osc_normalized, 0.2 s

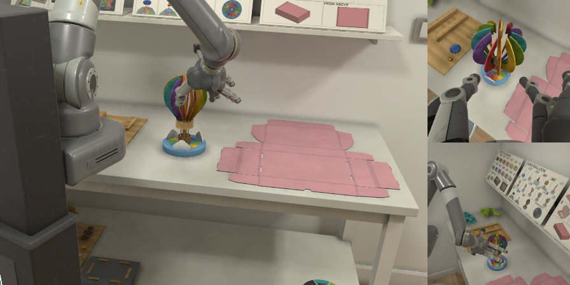R 530 -47 213, 42 51 -75, 80 -60 5, 88, tips 0 -54 184, 30 124 156, 0 58 185, -30 125 157. Base. Camera -609 -752 666, 80 45 -41, 51 -86 5

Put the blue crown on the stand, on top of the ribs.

[0.000, 0.000, 0.000, 0.000, 0.000, 0.000, -1.00, 0.000, -0.041, -0.014, 0.000, 0.000, 0.000, 0.000, 0.055, -0.015, 0.000, 0.000, 0.000, 0.000, 0.000, 0.000]
